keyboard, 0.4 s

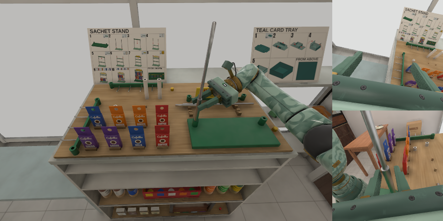R 112 338 405, -89 31 -35, -37 0 93, 30. L -448 92 248, -12 54 83, 99 8 9, 110. Base. Head -7 42. Camera 482, 0 68 74, 100 0 0

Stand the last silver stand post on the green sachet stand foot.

R> d37 r11 w14 l1 z4
